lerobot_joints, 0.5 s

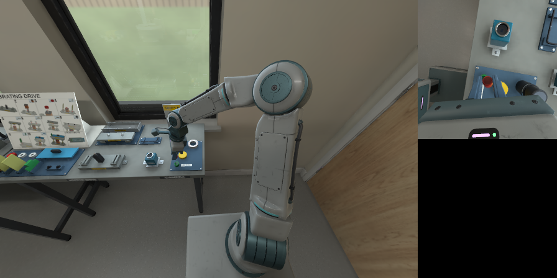R joints 16 30 60 116 -17 41 127, 419 288 878, -5 28 -96, 97 23 2, 22. Torso joints 408. Base. Camera 3 145 1420, 69 -5 -73, -7 -100 0
{"j1.pos": 16.0, "j2.pos": 30.0, "j3.pos": 59.6, "j4.pos": 115.7, "j5.pos": -17.1, "j6.pos": 40.9, "j7.pos": 126.9, "grip.pos": 20, "t1.pos": 407.8, "forward.pos": 0.0, "left.pos": 0.0, "turn_left.pos": 0.0}

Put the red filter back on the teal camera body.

{"j1.pos": 25.0, "j2.pos": 33.0, "j3.pos": 66.9, "j4.pos": 121.6, "j5.pos": -7.2, "j6.pos": 23.2, "j7.pos": 129.2, "grip.pos": 0, "t1.pos": 407.6, "forward.pos": 0.0, "left.pos": 0.0, "turn_left.pos": 0.0}
